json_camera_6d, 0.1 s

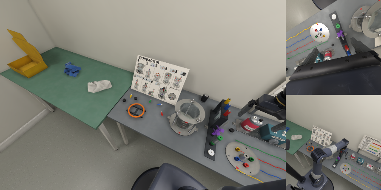R 479 109 471, 0 65 76, -81 -44 38, 110. Base. Head 36 50. Camera 754, 0 -65 -76
{"arm": {"position": [0.479, 0.109, 0.471], "rotation": [-0.582, 0.620, -0.527, -0.814, -0.443, 0.377], "gripper": 0.110}, "base": [0.000, 0.000, 0.000], "head": [0.621, 0.867]}

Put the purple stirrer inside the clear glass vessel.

{"arm": {"position": [0.480, 0.109, 0.470], "rotation": [-0.582, 0.621, -0.526, -0.813, -0.444, 0.375], "gripper": 0.110}, "base": [0.010, 0.033, 0.085], "head": [0.621, 0.868]}
